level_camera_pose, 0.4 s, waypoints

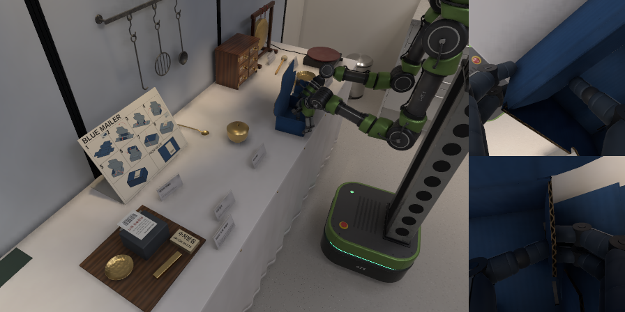R 338 979 1488, -40 86 30, 46 -9 88, 0, tips 0 -4 125, 12 10 131, -12 9 130. L 334 960 1282, -6 99 13, -38 -14 91, 54, tips 0 33 144, 12 -40 146, -12 -36 145. Base. Camera 1006, 1 67 74, 100 -1 0
R585745622460586530546491588000t500500500i500500500m500500500 L584740571494599513462486591054t500500500i500500500m500500500 B500500500

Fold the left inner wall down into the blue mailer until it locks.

R585747622460587530546491588000t500512492i500490496m500485491 L584744569497600507465492593034t500497498i500509500m500506498
